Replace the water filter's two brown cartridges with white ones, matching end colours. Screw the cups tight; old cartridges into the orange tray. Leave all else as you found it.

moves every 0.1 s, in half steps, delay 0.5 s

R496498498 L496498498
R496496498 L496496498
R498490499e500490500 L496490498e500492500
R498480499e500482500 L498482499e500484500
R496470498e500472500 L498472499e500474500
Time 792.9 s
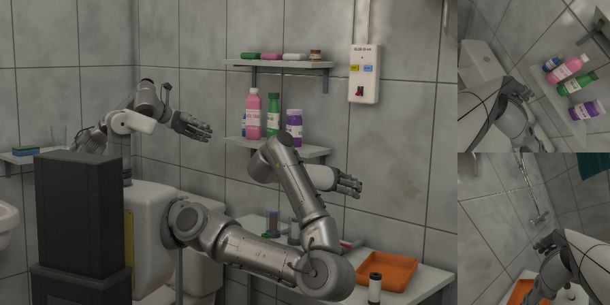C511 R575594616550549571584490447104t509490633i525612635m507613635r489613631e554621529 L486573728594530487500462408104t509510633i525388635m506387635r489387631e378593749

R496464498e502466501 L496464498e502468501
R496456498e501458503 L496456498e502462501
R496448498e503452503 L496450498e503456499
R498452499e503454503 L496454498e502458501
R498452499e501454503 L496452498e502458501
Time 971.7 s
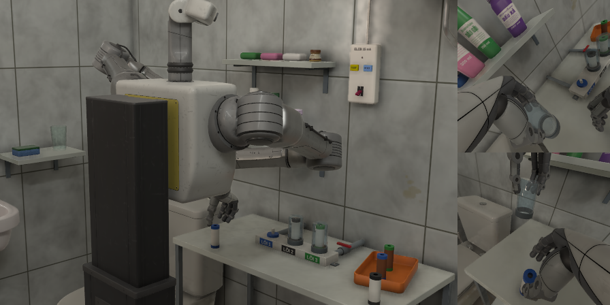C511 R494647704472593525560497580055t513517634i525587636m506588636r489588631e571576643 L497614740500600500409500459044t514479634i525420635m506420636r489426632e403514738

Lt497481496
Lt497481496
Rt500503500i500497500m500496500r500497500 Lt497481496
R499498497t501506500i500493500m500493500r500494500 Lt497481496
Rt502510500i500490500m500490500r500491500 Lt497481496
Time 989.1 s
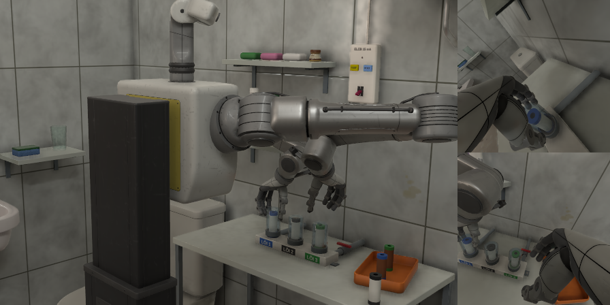C511 R570616647479592532579497561057t513514634i525587635m506587635r489588631e615540555 L543643712500600500556500417056t513486634i525414635m507413636r489413632e494555731

Lt501491500i500505500m500504500r500505500
Lt499500500i499500500m499500500r500505500
L496500498500506500500t500493499i499503499m500501499
L496500498500528500500t501485497i499508498m500504498
L496500498500554500500t501480496i499512498m500506498
L496498498498580499500t501481496i499511498
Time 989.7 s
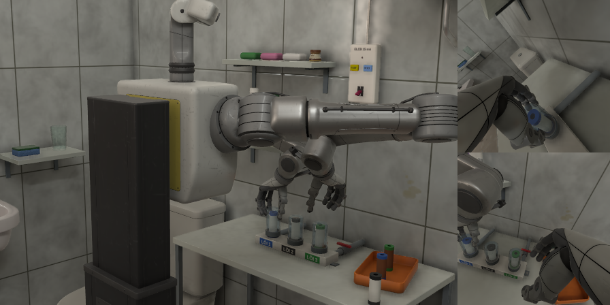C511 R570616647479592532579497561057t513514634i525587635m506587635r489588631e615540555 L543643712500600500556500417045t513481634i526420636m507419636r489421632e494555731

L497498501498598499500t501481496i499512498m500507499r500501500
L497498501501606498500t501481496m500508499
L497498501501608498500t501481496m500507499
L497498501500608500500t501480496
L497498501500608500500t501480496e442448526
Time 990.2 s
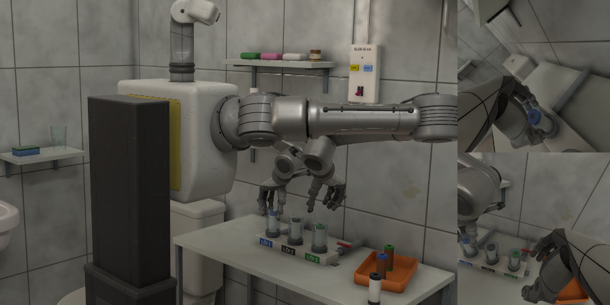C511 R570616647479592532579497561057t513514634i525587635m506587635r489588631e615540555 L543643712500600500539500408044t514479634i525420635m506418635r489424632e493552732

L497500503498608499500t501480496
L497498503498608499500t501480496
L497498503498608499500t501480496
L497500503498608499500t501480496e499446493
L499500502498608499500t501480496
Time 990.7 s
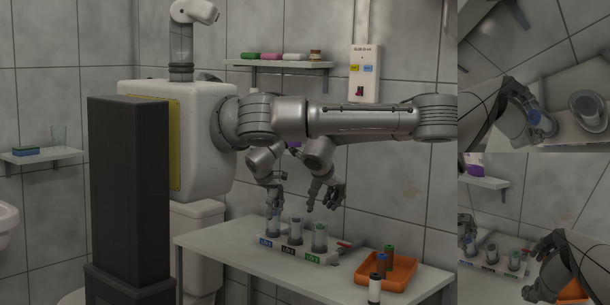C511 R570616647479592532579497561057t513514634i525587635m506587635r489588631e615540555 L543643712500600500449500414044t514480634i525421635m506419635r489425632e482539739

L501500503499604497500t501480496
L500498504498590499500t501480496
L500498504499570502500t500480496i499510498
L500498504501540503500t500480496
Lt500480496
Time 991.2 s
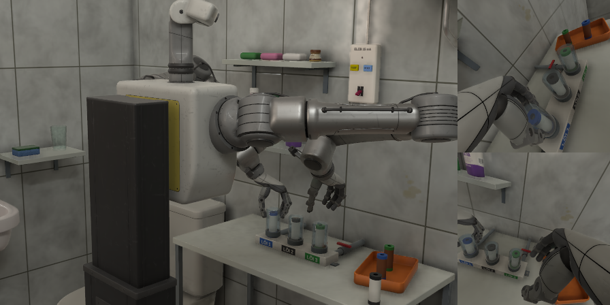C511 R570616647479593532579497561057t513514634i525587635m506587635r489588631e615540555 L543643711499600500400499505044t514480634i525421635m506419635r489425632e476522739

L499500502500502500500t500480496
Lt500480496
L501498503t500485498i499508499m500505499
Lt500495500i500503500m500502500
Lt500501500i500499500m500499500
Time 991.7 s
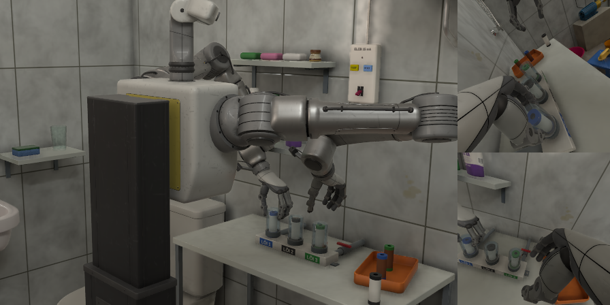C511 R570616647479592532579497561057t513514634i525587635m506587635r489588631e615540555 L543643712500600500421500561044t514480634i525421635m506419635r489425632e488515731

L501500503501498498500r500499500
L501500503501492498500t500501500i500499500m500499500r500498500
L500500500500470500500i500499500m500499500
L501498498500444500500t500502500i500497500m500497500r500496500
L501498498501416498500t499504500i499495500m500496500r500493500
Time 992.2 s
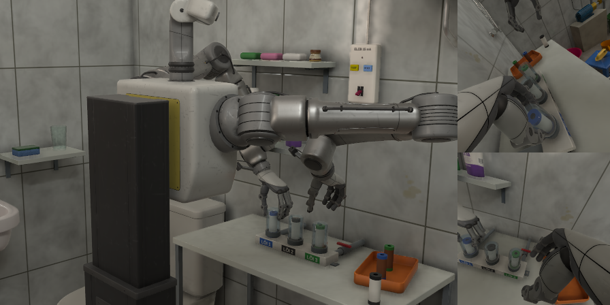C511 R570616647479592532579497561057t513514634i525587635m506587635r489588631e615540555 L543643712499600500422500562045t513480634i526420636m506418635r489425632e489515731

L497500497500398500500r500491500
L494500500500388500500r500492500e403612558
L494498504501386498500
L499496502501386498500t500499500e504590506
L501498498501386498500
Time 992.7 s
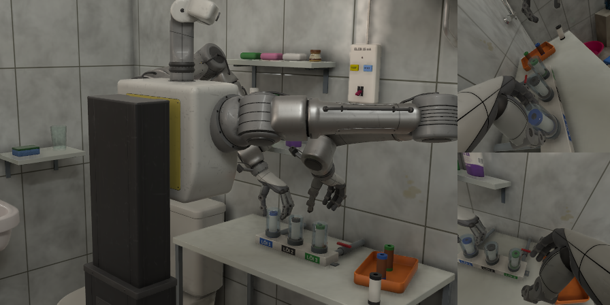C511 R570616647479592532579497561057t513514634i525587635m506587635r489588631e615540555 L544643712500600500404500529054t513485634i526416636m506415635r489420632e480519737

L502498496503386499500
L502498496503386499500
L499500497502386501500
L499500497502390501500
L499500497502404501500
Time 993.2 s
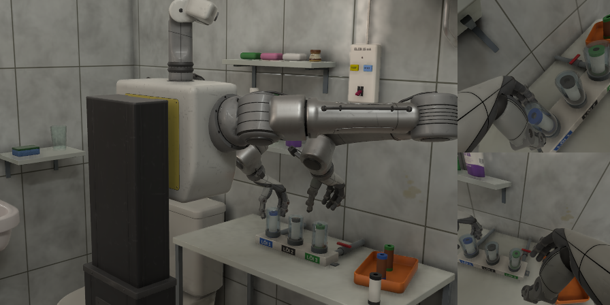C511 R569616647479593532579497561057t513514634i525587635m506587635r489588631e615540555 L543643712499600499419499441056t513486634i525414636m506413635r489412632e468539745

L499500497502426501500e544524471
L498500499502458501500
L498498499
L498498499500498500500
hold
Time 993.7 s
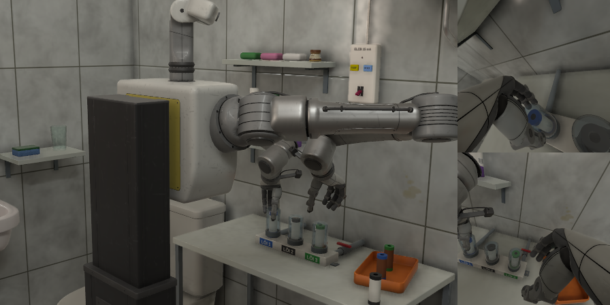C511 R570616647479593532579497561057t513514634i525587635m506587635r489588631e615540555 L543643712500600499507499400056t513485634i525413636m506413635r489412632e483555737

Lt500498500i500502500m500502500r500502500
Lt501494500i500505500m500505500r500505500
Lt501491500i500509500m500509500r500509500
Lt502490500i500505500m500505500r500505500
Lt500501500i500502500m500502500r500506500
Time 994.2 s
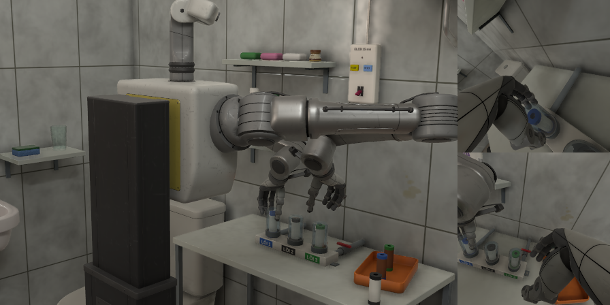C511 R570616647479592532579497561057t513514634i525587635m506587635r489588631e615540555 L543643712500600500533500406056t513485634i525413636m506413635r489412632e489558733

L498498499500502500500t500493499i500504499m500502499r500504500
L498500499500506500500t501486497i499509498m500504498
L498500499500528500500t502479495i499511497m500506498
L498498499499556497500t501480496i499511498
L497498501499584497500t501480496i499512498m500508499r500502500
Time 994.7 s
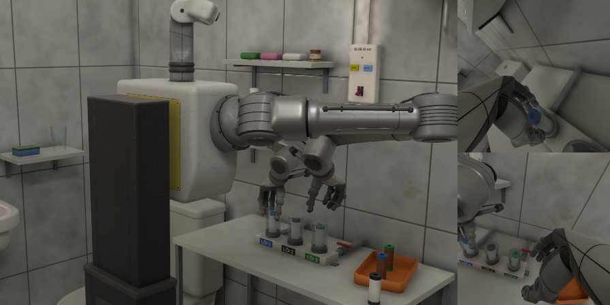C511 R570616647479592532579497561057t513514634i525587635m506587635r489588631e615540555 L543643712500600500533500405046t513480635i525419636m506419636r489420632e489558733

L497498501500604500500t501480496
L497498501500612500500t501480496
L497498501500612500500t501479496m500507498
L497498501498612499500t501479496
L497498501498614499500t501479495e440438521
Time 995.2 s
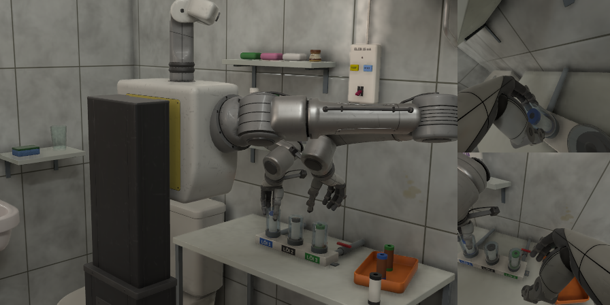C511 R570616647479592532579497561057t513514634i525587635m506587635r489588631e615540555 L543643712500600500505500400044t514479634i525419635m506419635r489424632e487555735

L497500501498614499500t501479495
L498500499498614499500t501479495e514414486
L500500500498612499500t501479496
L501498503498608499500t501479496
L501498503498594499500t501479496
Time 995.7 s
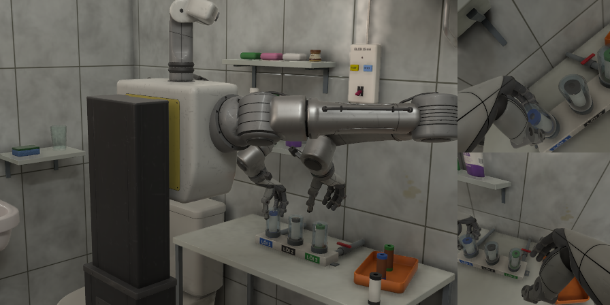C511 R570616647479592532579497561057t513514634i525587635m506587635r489588631e615540555 L543643712499600500412499452043t514480634i525420635m506420635r489425632e469538744

L499498502499574502500t501479496m500506499e579472448
L498498504499542502500t501479496
Lt501479496
L499498502t501479496
Lt501480496
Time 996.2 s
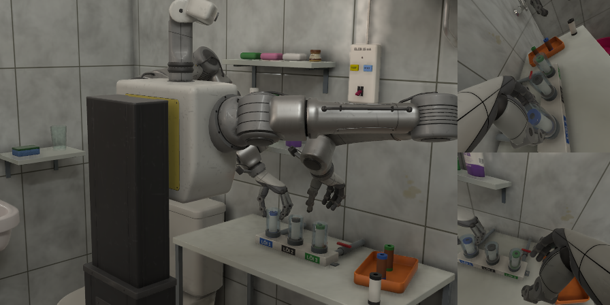C511 R570616647479593532579497561057t513514634i525587635m506587635r489588631e615540555 L543643712501600500411500546043t514480634i525421635m506420635r489425632e485517734

Lt500485497i499509498m500505498
Lt500495500i500503500m500502500
Lt500501500i500499500m500499500
Lr500499500
L500498500500494500500i500499500m500499500r500498500
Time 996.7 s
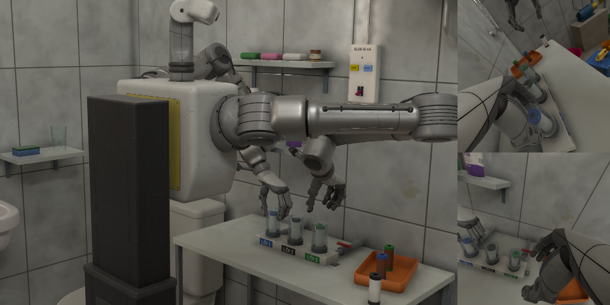C511 R570616647479593532579497561057t513514634i525587635m506587635r489588631e615540555 L543643712500600499421500562043t514479634i525420635m506419635r489425632e489515731

L500498500500472500500t500501500i500499500m500499500
L500500500501444498500t500502500i500497500m500497500r500496500
L499500497501416498500t499505500i500495500m500495500r500493500
L498500495500398500500r500490500e384594572
L494498500500388500500i499498500r500491500e396620559
L494498504500386500500t500500499
L499496502501384498500t500499500
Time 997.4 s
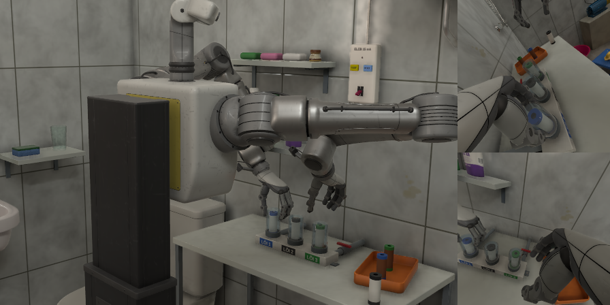C511 R570616647479592532579497561057t513514634i525587635m506587635r489588631e615540555 L543643712500600500414500550049t513483634i525418636m506417636r489424632e488515732

L501498498503386499500r500500499e545576486
L502498496503386499500t500499500
L501500498503386499500
L499500497502386501500
L499500497502390501500
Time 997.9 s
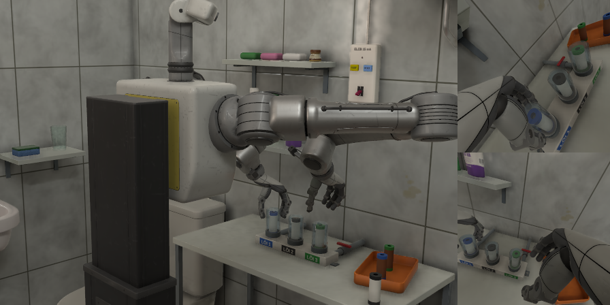C511 R569616647479593532579497561057t513514634i525587635m506587635r489588631e615540555 L543643712499600499409498460057t513487634i525413636m506413636r489412632e466536745

L497500497502404501500
L497500497502424501500e546516471
L498500499502458501500
L500498500502486501500
hold
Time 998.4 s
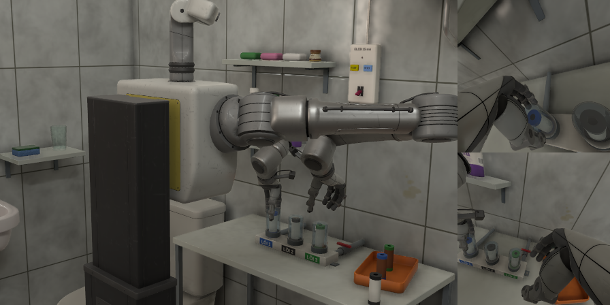C511 R570616647479593532579497561057t513514634i525587635m506587635r489588631e615540555 L543643712500600499488499401056t513485634i525413636m506413636r489413631e480554739

L496498498500500500500
Lt500498500i500502500m500502500r500502500
Lt501495500i500505500m500506500r500505500
Lt501492501i500509500m500509500r500508500
L498498499500502500500t502490501i500505500m500506500r500510500
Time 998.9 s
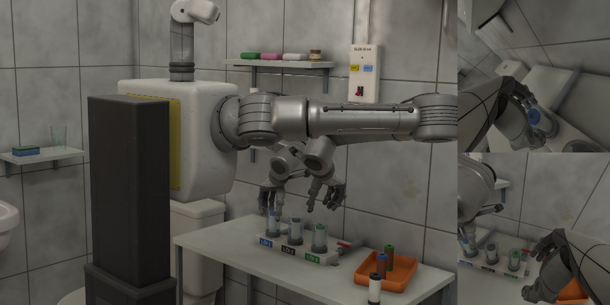C511 R570616647479592532579497561057t513514634i525587635m506587635r489588631e615540555 L543643712500600500533500405056t513485634i525413636m506413636r489413631e489559733

Lt500501500i500502500m501501500r500505500
Lt500494499i500504499m500503499r500504500
L498500499500506500500t501486497i500509498m500505498
L498500499500528500500t501479496i499511498m500507498
L498498499501556498500t501480496
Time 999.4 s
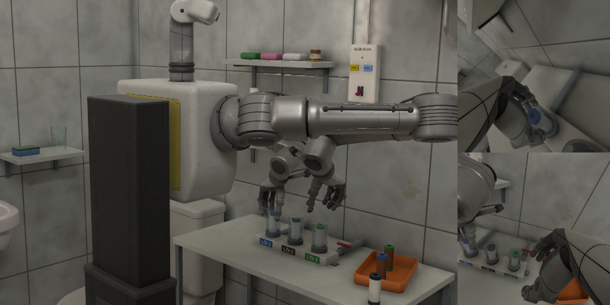C511 R570616647479592532579497561057t513514634i525587635m506587635r489588631e615540555 L543643712500600500532500405046t513481635i525419636m506418636r489420631e489559733

L497498501501584498500t501480496i499512498m500509498r499502500
L497498501498602499500t501480496i499513498
L497498501498612499500t501480496
L497498501500614500500t501479495i499512498m500508498
L497498501500612500500t501479496
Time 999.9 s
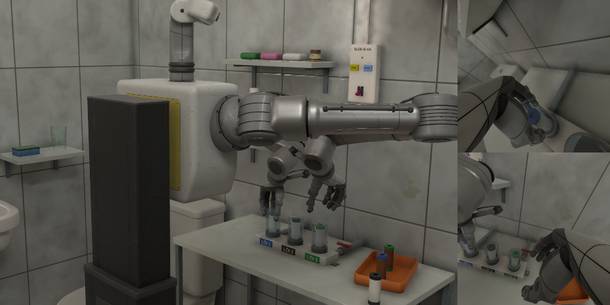C511 R570616647479592532579497561057t513514634i525587635m506587635r489588631e615540555 L543643712500600500512500401044t514479634i525420635m506418635r489424631e487556735

L497498501498612499500t501479496i499511498e442440520
L497498501498614499500t501479496
L498500499498614499500t501479496e514410486
L500500500498612499500t501479496
L502498501498608499500t501479496
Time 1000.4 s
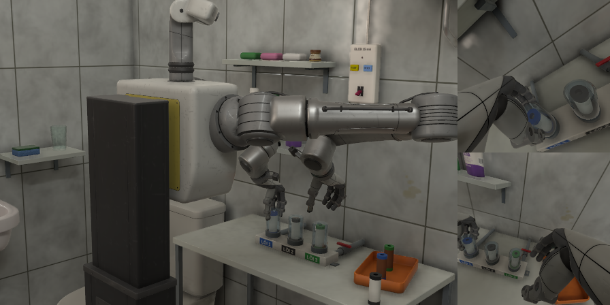C511 R570616647479592532579497561057t513514634i525587635m506587635r489588631e615540555 L543644712499600500431500428044t514480634i525421635m506419635r488426631e475545742

L501496503498594499500t501479496
L499496502499574502500t501479496m500507499e579474450
L499498502499542502500t501479496
Lt501478495
L499498502t501478495
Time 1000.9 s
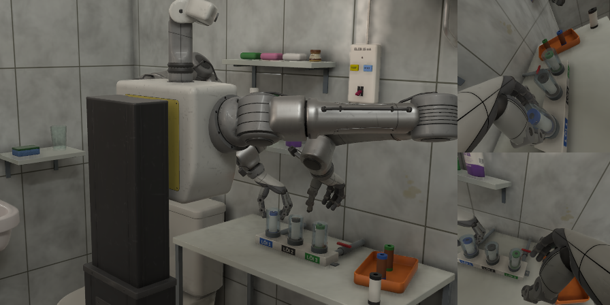C511 R569616647479593532579497561057t513514634i525587635m506587635r489588631e615540555 L543644712500600500405500532044t513480634i525421635m506420635r488426631e480519737

Lt501479495
Lt501479496
Lt501479496m500508498
Lt501489498i499506499m500504499
Lt500499500i500499500m500500501
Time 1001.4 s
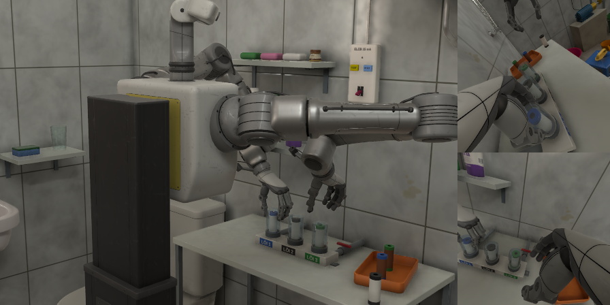C511 R570616647479593532579497561057t513514634i525587635m506587635r489588631e615540555 L543644712500600500422500562044t514480634i525420636m506419636r488426631e489516731

Lt500501500m500499500r500499500
L500498500500498500500i500499500m500499500
L500498500500484500500t500501500i500499500r500498500
L500498500500458500500i500499500m500499500r500498500
L499500497501430498500t499504500i500495500m500495500r500494500
L497500497501406498500t499504500i500495500r500490500
L494500498500392500500t500503499m500496499r500490500e383612569
L493498501500388500500t500500499
L497496503501386498500t500499500e476602516
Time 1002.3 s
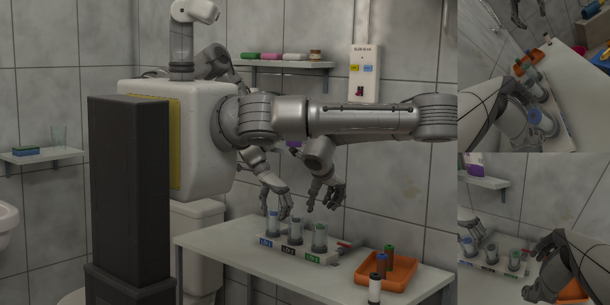C511 R570616647479592532579497561057t513514634i525587635m506587635r489588631e615540555 L543643712499600500414500550049t513483634i525418636m506418636r488424631e486516733

L500496500501384498500
L503498497503386499500
L502500496503386499500t500499500
L501500498503386499500
L498500499502386501500
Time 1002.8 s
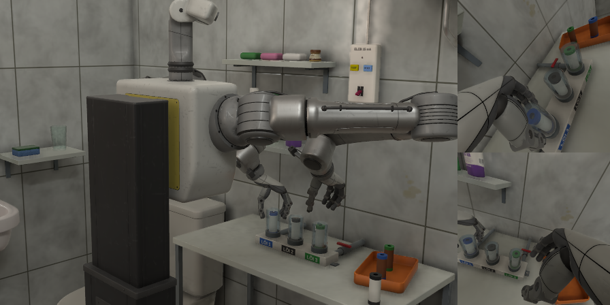C511 R569616647479593532579497561057t513514634i525587635m506587635r489588631e615540555 L543644712499600499405499469057t513487634i525413636m506413635r488413631e466534745

L497500497501396503500
L499500497502414501500e552526467
L499500497502442501500e543504474
L501498498502472501500
hold
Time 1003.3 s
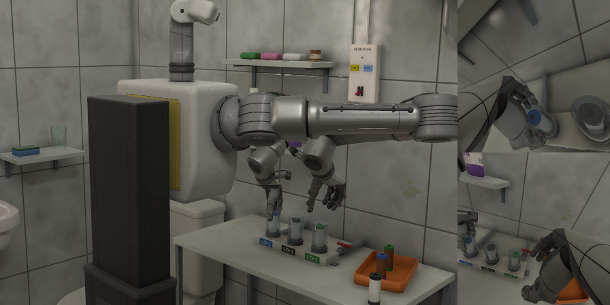C511 R570616647479593532579497561057t513514634i525587635m506587635r489588631e615540555 L543643712501600499489499401056t513485634i525413636m506412635r488413631e481556738

hold
hold
Lt501497500i500504500m500503500r501503500
L498500499500502500500t501493500i500507500m500507500r501507500
Lt502490500i500510500m500510500r500510500
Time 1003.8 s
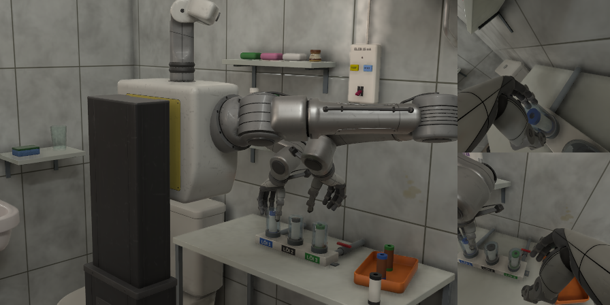C511 R570616647479592532579497561057t513514634i525587635m506587635r489588631e615540555 L543643712500600500533500406056t513485634i525413636m506413635r488413631e489559733

L496498500t501495500i500506500m500505500r500505500
Lt500498500i499503500m501500500r500504500
L498498499498506499500t501490498i499506498m500502499
L498498499498530499500t501482497i499510498m500504499
L496498498500556500500t501480495i499512497m500506498
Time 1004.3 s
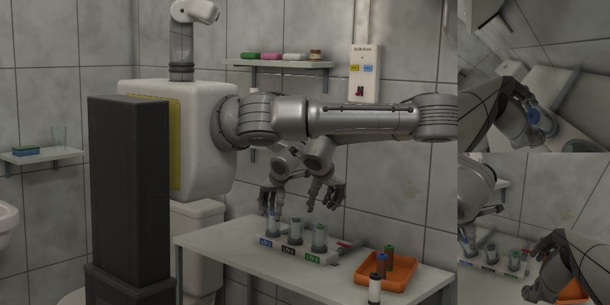C511 R570616647479592532579497561057t513514634i525587635m506587635r489588631e615540555 L543644712500600500532500405046t513480634i525418636m506418635r489419631e489559733

L496498500501584498500t501479496i499513498m500507499r500501500
L497498501501602498500t501480496r500502500
L497498501500610500500t501480496m500507499
L497498501500614500500t501479495
L497498501498614499500t501479495
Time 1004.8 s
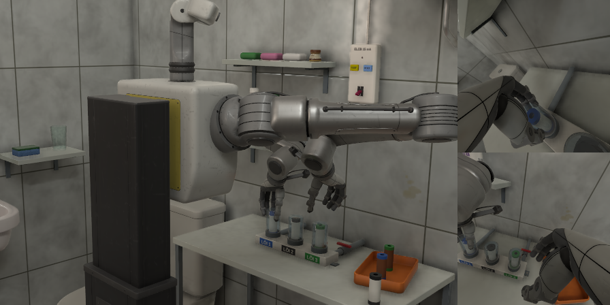C511 R570616647479592532579497561057t513514634i525587635m506587635r489588631e615540555 L543644712500600499518499402044t514479634i525419635m506418635r489423631e488557734

L497498501498614499500t501479495m500506498e440440521
L497498501498614499500t501479495
L497500501498614499500t501479496e514412486
L500500500498612499500t501479496
L502498501498608499500t501479496
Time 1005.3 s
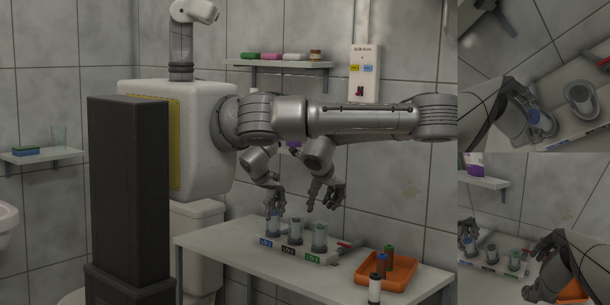C511 R570616647479592532579497561057t513514634i525587635m506587635r489588631e615540555 L543644712499600500431500428043t514479634i525420636m506419636r489425631e476545742

L501496503498594499500t501479496
L498498504499574502500t501479496
L499498502499542502500t501478496
Lt501479496
L499498502500502500500t501479496
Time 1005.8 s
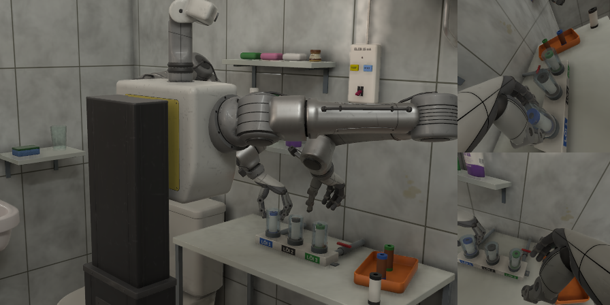C511 R569616647479593532579497561057t513514634i525587635m506587635r489588631e615540555 L543644711500600501402500522043t514480634i525421636m506419635r489425631e474524741

Lt501479496
Lt501484497i499509498m500505499
Lt500495499i500503499m500502499
Lt500501500i500499500m500499500
L500498500500498500500r500499500
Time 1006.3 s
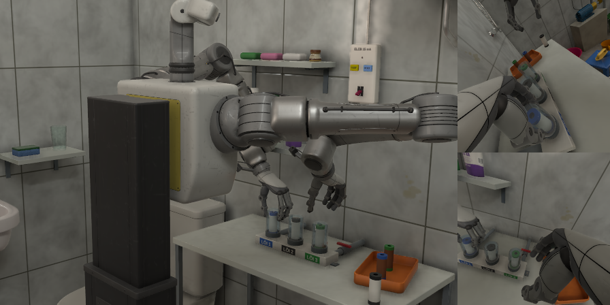C511 R570616647479593532579497561057t513514634i525587635m506587635r489588631e615540555 L543644712500600500422500562043t514479634i525420636m506419635r489425631e490516730

L500498500500494500500t500501500m500499500r500498500
L500498500500472500500i500499500m500499500
L500500500501444498500t500502500i500497500m500497500r500496500
L499500497501416498500t499505500i500493500m500494500r500492500
L495500496500398500500i499495500m500496500r500490500e378594576
L494498500500388500500e393620560
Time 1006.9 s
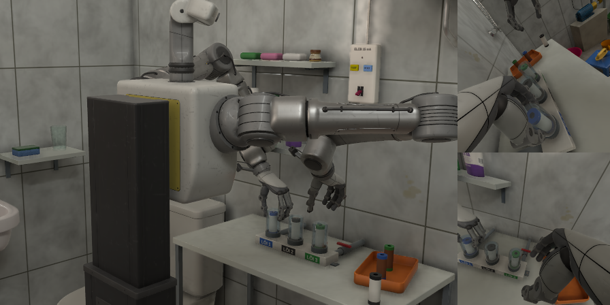C511 R570616647479593532579497561057t513514634i525587635m506587635r489588631e615540555 L543644712499600500421500562047t513481634i526419636m506418635r489425631e490515730

L497496503501386498500t500499500
L499496502501386498500e498592506
L501496498501386498500
L502498496503386499500
L500500496503386499500
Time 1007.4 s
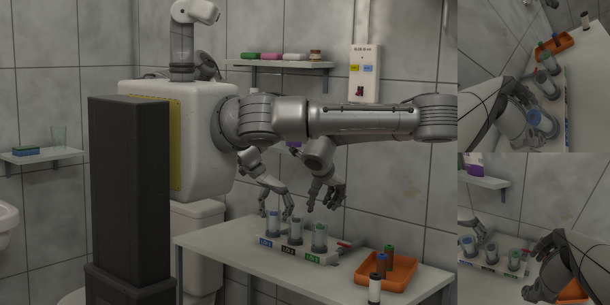C511 R570616647479592532579497561057t513514634i525587635m506587635r489588631e615540555 L543644711499600500401499510057t513486634i526413636m506413635r489417631e473525741

L499500497502386501500
L499500497502388501500
L499500497502404501500e559542461
L499500497502426501500e550516468
L499498497502458501500
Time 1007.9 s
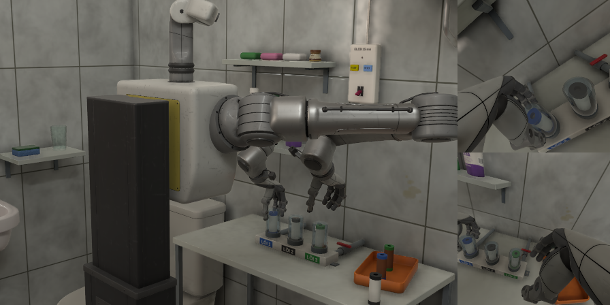C511 R570616647479593532579497561057t513514634i525587635m506587635r489588631e615540555 L543644712500600498441499420057t513486634i525413636m506413635r489413631e472548743

hold
hold
L496498500500500500500
Lt500498500i500502500m500502500r500502500
Lt501495500i500505500m500505500r500505500
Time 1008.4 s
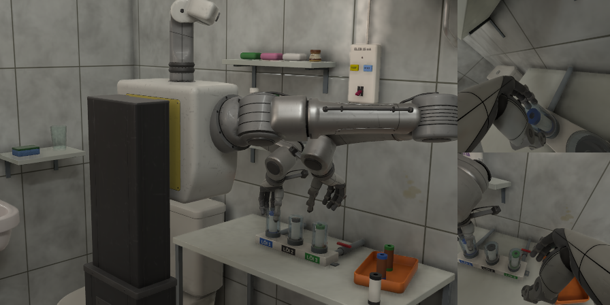C511 R570616647479593532579497561057t513514634i525587635m506587635r489588631e615540555 L543644712501600499526499403056t513486634i525413636m506413635r489413631e487559734

Lt501491500i500508500m500508500r500508500
L498500499500502500500t502490500m500510500
Lt500501500i500506500m500501500r500505500
Lt500496499i500504499m500501499r500504500
L498500499500506500500t501488498i499507499m500503499
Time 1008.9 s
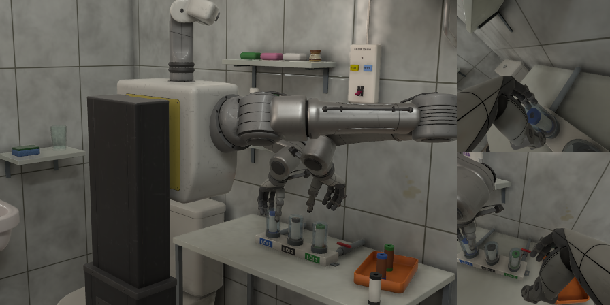C511 R570616647479592532579497561057t513514634i525587635m506587635r489588631e615540555 L543644712500600500532500405053t513484634i525415636m506415635r489415631e488559734

L498500499500528500500t502480496i499510498m500505499
L498498499500556500500t502479496i499512498m500506499
L497498501500584500500t501479495i499513497m500507498r500502500
L497498501498602499500t501480496m500508498
L497498501498610499500t501480496
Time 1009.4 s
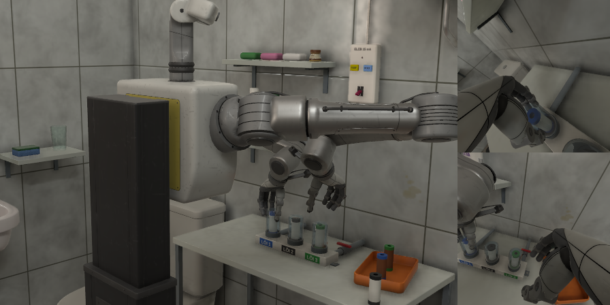C511 R570616647479593532579497561057t513514634i525587635m506587635r489588631e615540555 L543644712500600500530500405046t513481634i525419636m506418635r489423631e488559734

L497498501499614497500t501479496
L497498501499614497500t501479496i499512498e435438527
L497498501500614500500t501479496m501506499
L497498501500612500500t501479496
L498500499498612499500t501479496e512414487
